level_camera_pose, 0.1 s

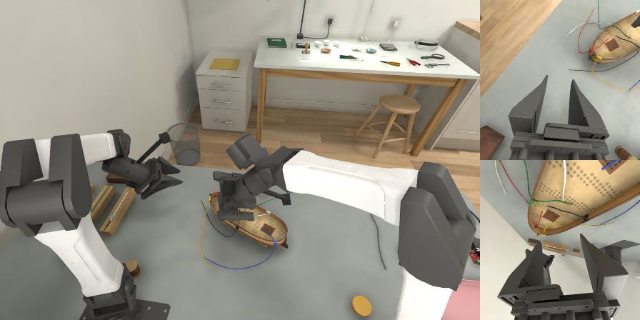R -17 545 407, -58 80 17, 15 32 -94, 70. L -190 543 518, 60 76 25, 31 7 -95, 43. Camera 651, 0 68 74, 100 0 0
R496636352442580517515532406070 L453636379560576525531507405043

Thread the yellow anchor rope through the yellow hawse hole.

R503633348441578523522543413075 L450632379560575527531509405075
